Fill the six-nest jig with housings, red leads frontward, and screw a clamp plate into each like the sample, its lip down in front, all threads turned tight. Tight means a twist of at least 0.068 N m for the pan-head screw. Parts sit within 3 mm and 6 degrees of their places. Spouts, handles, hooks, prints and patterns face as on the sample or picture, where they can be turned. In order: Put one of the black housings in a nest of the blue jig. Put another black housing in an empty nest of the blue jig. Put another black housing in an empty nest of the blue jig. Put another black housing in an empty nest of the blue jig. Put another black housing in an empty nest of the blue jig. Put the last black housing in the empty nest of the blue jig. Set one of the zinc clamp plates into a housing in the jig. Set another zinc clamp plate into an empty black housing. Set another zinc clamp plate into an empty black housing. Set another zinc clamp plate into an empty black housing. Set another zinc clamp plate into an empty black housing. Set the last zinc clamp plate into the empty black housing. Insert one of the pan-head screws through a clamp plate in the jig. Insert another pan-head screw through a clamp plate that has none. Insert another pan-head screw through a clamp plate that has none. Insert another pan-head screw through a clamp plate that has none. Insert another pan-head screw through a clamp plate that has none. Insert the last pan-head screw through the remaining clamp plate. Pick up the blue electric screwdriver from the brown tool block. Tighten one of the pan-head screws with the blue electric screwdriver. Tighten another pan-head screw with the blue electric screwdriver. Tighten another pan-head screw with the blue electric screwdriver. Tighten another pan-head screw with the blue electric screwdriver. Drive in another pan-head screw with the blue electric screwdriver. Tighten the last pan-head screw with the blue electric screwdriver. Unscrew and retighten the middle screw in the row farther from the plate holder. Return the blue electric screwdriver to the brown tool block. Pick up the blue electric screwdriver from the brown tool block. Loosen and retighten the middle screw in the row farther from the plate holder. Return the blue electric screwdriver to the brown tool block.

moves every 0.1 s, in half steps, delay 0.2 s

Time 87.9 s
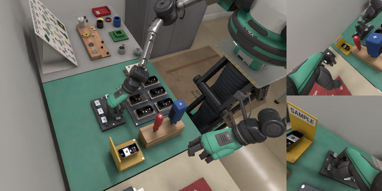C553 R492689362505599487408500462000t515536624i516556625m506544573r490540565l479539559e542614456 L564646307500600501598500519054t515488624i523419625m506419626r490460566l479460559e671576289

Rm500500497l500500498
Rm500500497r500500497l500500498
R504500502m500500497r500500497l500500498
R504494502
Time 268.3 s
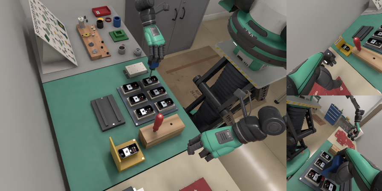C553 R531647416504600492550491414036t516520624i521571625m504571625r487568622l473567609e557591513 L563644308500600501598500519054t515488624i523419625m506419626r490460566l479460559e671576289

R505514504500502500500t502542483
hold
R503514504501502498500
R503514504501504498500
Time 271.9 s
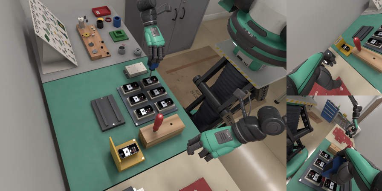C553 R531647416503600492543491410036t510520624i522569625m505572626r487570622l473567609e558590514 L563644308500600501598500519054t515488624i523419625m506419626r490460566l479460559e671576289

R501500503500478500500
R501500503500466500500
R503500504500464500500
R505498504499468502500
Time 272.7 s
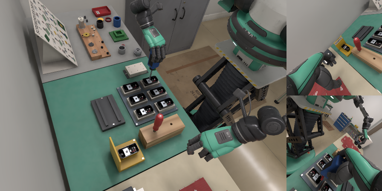C553 R531647417506600494569491428036t518520624i520571625m504571625r487566621l473567609e553595508 L563644308500600501598500519054t515488624i523419625m506419626r490460566l479460559e671576289

hold
hold
Rt499543483m501489496
hold
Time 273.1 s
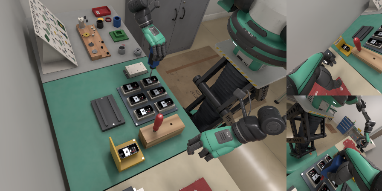C553 R531645417506600494574491433035t519520624i519571625m503570625r487566621l473567609e552596506 L563644308500600501598500519054t515488624i523419625m506419626r490460566l479460559e671576289

hold
R504492502
R505484498500502500500
R512484484500508500500t499542483i501476492
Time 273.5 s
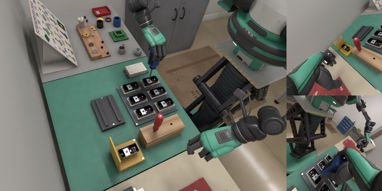C553 R531645417506600494574491433036t517520624i519571625m504571625r487567621l473567609e552596506 L563644308500600501598500519054t515488624i523419625m506419626r490460566l479460559e671576289

R518488471498514499500
R526494455498520499500
R532498444498526499500
R529502450496524498500
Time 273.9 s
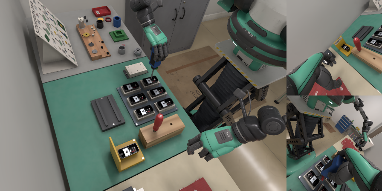C553 R532642413507600494570491429036t516520624i521571625m504571625r487568622l473567609e551596506 L563644308500600501598500519054t515488624i523419625m506419626r490460566l479460559e671576289

R525504459496520498500
R517508475498512499500
R511508487499506502500
R506506496
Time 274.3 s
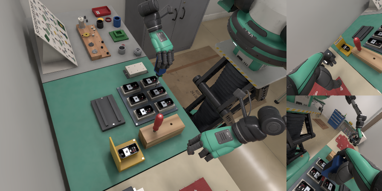C553 R538642402507599491557489419036t514520624i521571625m504572625r487568622l473567609e550598504 L563644308500600501598500519054t515488624i523419625m506419626r490460566l479460559e671576289

R504504500
hold
hold
hold
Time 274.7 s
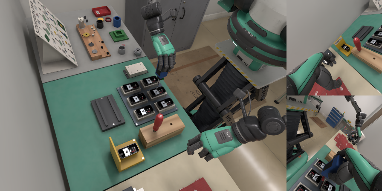C553 R539644400506599491555489417036t514520624i521571625m504572625r487568622l473567609e550599503 L563644308500600501598500519054t515488624i523419625m506419626r490460566l479460559e671576289

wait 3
R504502502
R504506500
R504512500
R504518502
R504520502
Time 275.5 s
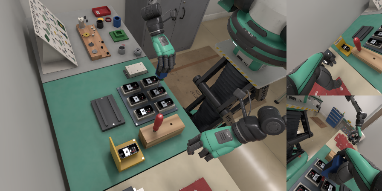C553 R539645400506599491555489417036t514520624i521571625m504572625r487568622l473567609e550599503 L563644308500600501598500519054t515488624i523419625m506419626r490460566l479460559e671576289

R504522502500502500500
R503522504
R502518505t506542483m500487496r501494498
R500516504501502498500
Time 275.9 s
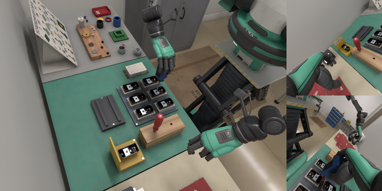C553 R540647399505599490554489417036t513521624i521571625m504572625r487569622l473567609e550600503 L563644308499600501598500519054t515488624i523419625m506419626r490460566l479460559e670576289

R500514504
R500514504501502498500
hold
R505512504500502500500
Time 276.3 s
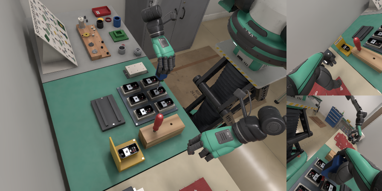C553 R539647400506599490554489416036t516521624i521571625m504572625r487568621l473567609e550600503 L563644308500600501598500519054t515488624i523419625m506419626r490460566l479460559e670576289

Rt503542483r501495499
R501514503501502498500
R499514502501504498500
hold
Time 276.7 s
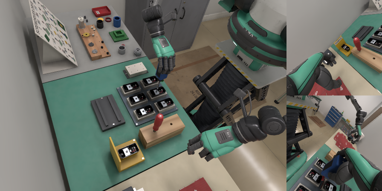C553 R539647400505599490553489416036t515521624i521571625m504572625r487568621l473567609e551600504 L563644308500600501598500519054t515488624i523419625m506419626r490460566l479460559e670576289

hold
R505512504500502500500
R505514504
Rt502542483
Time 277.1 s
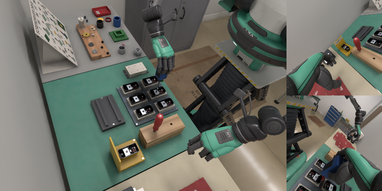C553 R539647400506599490551489415036t515521624i521571625m504572625r487569622l473567609e551600504 L563644308500600501598500519054t515488624i523419625m506419626r490460566l479460559e670576289

R500514504501502498500
hold
hold
hold
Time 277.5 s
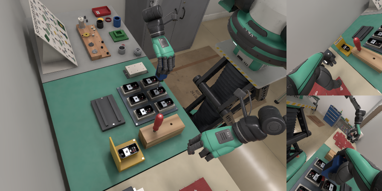C553 R539647400506599490550488414036t514521624i521571625m504572625r487569622l473567609e551600504 L563644308500600501598500519054t515488624i523419625m506419626r490460566l479460559e670576289

R503512504
R504512502502502501500
R504510502
hold
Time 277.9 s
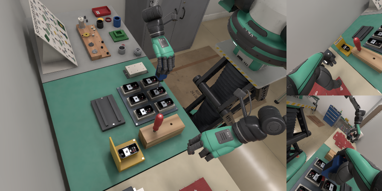C553 R539647400506599490550489414036t514521624i521571625m504572625r487569622l473567609e551600504 L563644308500600501598500519054t515488624i523419625m506419626r490460566l479460559e670576289

R501508503501502498500
hold
R503508504500504500500
hold
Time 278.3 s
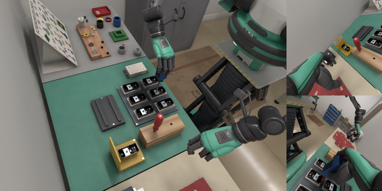C553 R539647400505599491549489414036t512521624i522571625m504572625r487570622l473567609e551600504 L563644308500600501598500519054t515488624i523419625m506419626r490460566l479460559e670576289

Ri499478493
R504500502500500500500 L504500502
Rt512542484i498480494
hold
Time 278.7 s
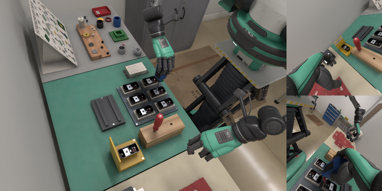C553 R539647400505599490549489413035t506520623i522569625m505573626r487572622l473567609e551600504 L563644308500600501598500519054t515488624i523419625m506419626r490460566l479460559e671576289

Rt516542484m500485495 L504502502
R504502502
Rt517543484
hold
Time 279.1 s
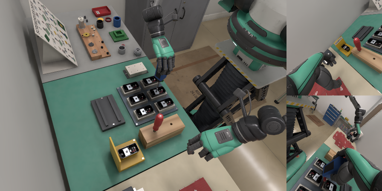C553 R539647399505599490549489414036t506520623i521569625m505573626r487572622l473567609e551600504 L563644308500600501598500519054t515488624i523419625m506419626r490460566l479460559e670576289

R504500502
R502500501500498500500
R502498501500486500500i499478492m499486495
R502498505497476501500
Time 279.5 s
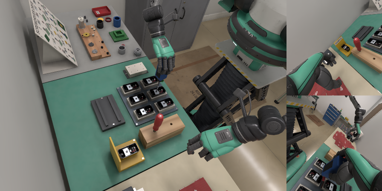C553 R539647399505599491549490414036t513520624i521570625m505573625r487569622l473567609e551600504 L563644308500600501598500519054t515488624i523419625m506419626r490460566l479460559e670576289

R503498504497470501500
R500498500500470500500
R502498501500468500500t503542483i499475492
R502498501500470500500
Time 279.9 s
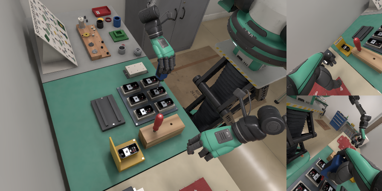C553 R539647400507599491565489424036t519521624i521572625m504572625r487567621l473567609e549601501 L563644308500600501598500519054t515488624i523419625m506419626r490460566l479460559e670576289

R501498503500474500500t500541483i499474492
R501494503500480500500
R503488504500486500500
R501486503500490500500t499541483
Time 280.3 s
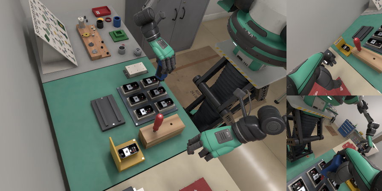C553 R539646400509599493579489440036t520521624i521572625m504571625r487566621l473567609e546604494 L563644308500600501598500519054t515488624i523419625m506419626r490460566l479460559e670576289

hold
R504496502
hold
Rt499541483
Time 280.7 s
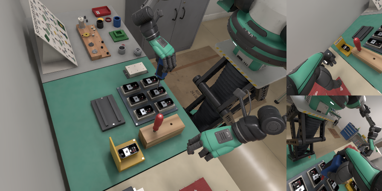C553 R539644400509599494582489444036t518521624i521572625m504572625r487567621l473567609e545604492 L563644308500600501598500519054t515488624i523419625m506419626r490460566l479460559e670576289

hold
R502490501
R504484495500504500500
R514484480500514500500
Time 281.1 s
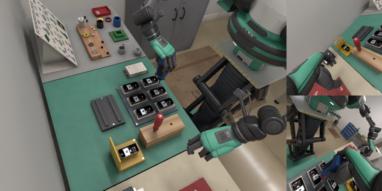C553 R539644400509599494582489444036t516521624i521572625m504572625r487568621l473567609e545604492 L563644308500600501598500519054t515488624i523419625m506419626r490460566l479460559e670576289

R522488464500526500500
R530496448500536500500t500541483i499475492
R534502439500542500500e492508476
R532504444498538499500
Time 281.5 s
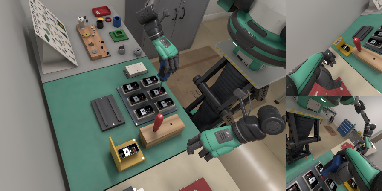C553 R541641394509599493574489434036t516521624i522572625m504572625r487568621l473567609e544604491 L563644308500600501598500519054t515488624i523419625m506419626r490460566l479460559e670576289

R522504455498532499500
R517510470500520500500
R512512488499510502500
R507510499
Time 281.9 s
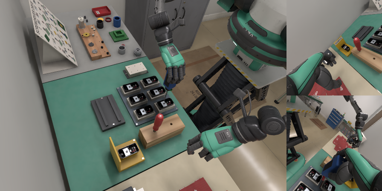C553 R547642383507599491555489417036t514521624i522571625m504573625r487569622l473567609e544605489 L563644308500600501598500519054t515488624i523419625m506419626r490460566l479460559e670576289

hold
hold
hold
hold
hold
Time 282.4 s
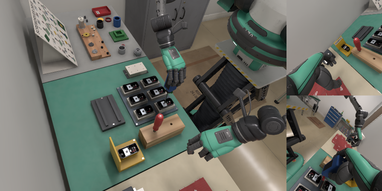C553 R547644382506599491553489416036t514521624i522571625m504573625r487569622l473567609e544606489 L563644308500600501598500519054t515488624i523419625m506419626r490460566l479460559e670576289

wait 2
R503502504
R505508504
R505514504
R505518504
R503520504
R503522504
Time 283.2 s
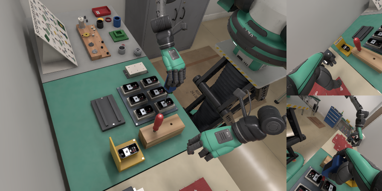C553 R548646382506599491553489416036t514521624i522571625m504573625r487569622l473567609e545606489 L563644308500600501598500519054t515488624i523419625m506419626r490460566l479460559e670576289

hold
R502518501503502499500t507542483i498476492m500486496
R499516502
R500514504501502498500
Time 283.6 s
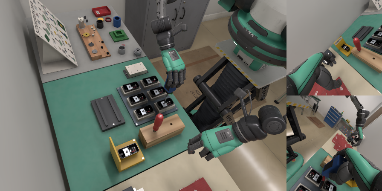C553 R548647383506599490553488416036t512521624i522571625m504573625r487569622l473567609e545607490 L563644308499600501598500519054t515488624i523419625m506419626r490460566l479460559e670576289

hold
R503514504501502498500
Rt503542483
R504514502502502501500
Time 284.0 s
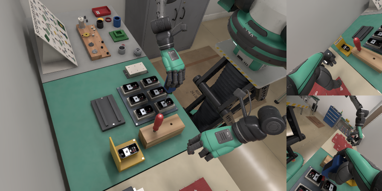C553 R547647382506599490552488415036t515521624i521571625m504572625r487569622l473567609e545607490 L563644308500600501598500519054t515488624i523419625m506419626r490460566l479460559e670576289

R504514502502504501500
hold
R501514503501502498500
hold
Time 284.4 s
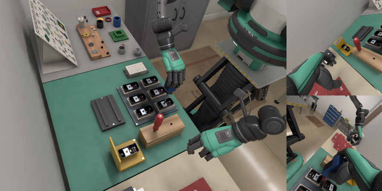C553 R548647382506599490550489414036t514521624i521571625m504572625r487569622l473567609e545607490 L563644308500600501598500519054t515488624i523419625m506419626r490460566l479460559e670576289

R505514504500502500500
Rt502541483
R500514504501502498500
R501514503501502498500
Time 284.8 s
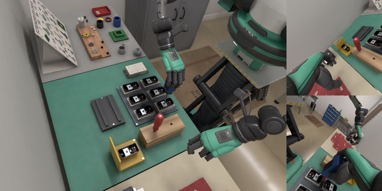C553 R548647382506599490549488414036t514521624i521571625m504572625r487569622l473567609e545607490 L563644308500600501598500519054t515488624i523419625m506419626r490460566l479460559e670576289

hold
hold
hold
hold
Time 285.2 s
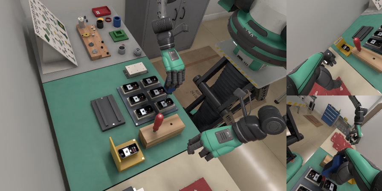C553 R548647382506599490548488413036t513521624i521571625m504573625r487569622l473567609e545607491 L563644308500600501598500519054t515488624i523419625m506419626r490460566l479460559e670576289

R503512504
R505510503502502501500
hold
R503508504500502500500
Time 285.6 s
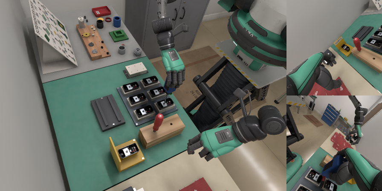C553 R548647382506599490548488413036t513521624i521571625m504573625r487569622l473567609e545607491 L563644308500600501598500519054t515488624i523419625m506419626r490460566l479460559e670576289

R499508502501502498500t502541484
R499508502501502498500
R503508504500502500500
hold
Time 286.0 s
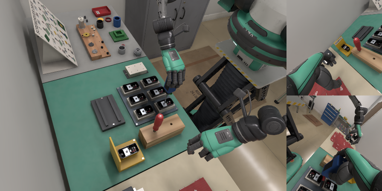C553 R548647382506599490547489412036t513521624i521571625m504573625r487569622l473567609e545607491 L563644308500600501598500519054t515488624i523419625m506419626r490460566l479460559e670576289

R503510504500502500500
hold
R504508502502504501500
hold
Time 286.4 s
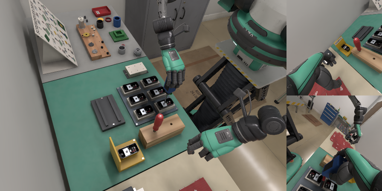C553 R548647382506599490546488412036t511521624i521571625m504573625r486570622l473567609e546607491 L563644308500600501598500519054t515488624i523419625m506419626r490460566l479460559e670576289

R504508502i500477493
R501508503500502500500
hold
hold
